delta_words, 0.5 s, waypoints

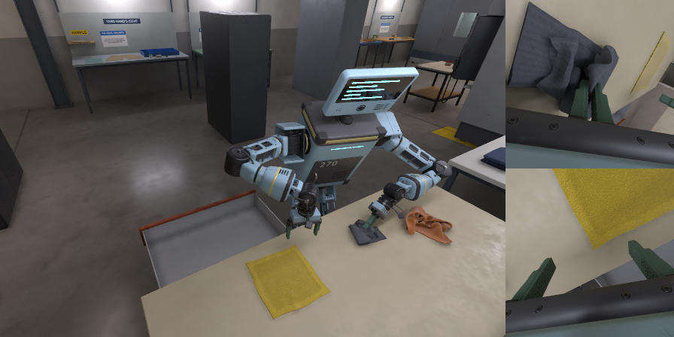R 222 822 776, 0 100 0, -98 0 -17, 110. L 555 893 893, -58 72 -38, -60 -69 -40, 7. Base. Camera 1756, 1 54 84, 100 -2 0

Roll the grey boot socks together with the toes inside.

R down 1 tipaway 0 open 1 L right 7 up 8 away 5 cw 1 tipright 1 open 27 B500500500
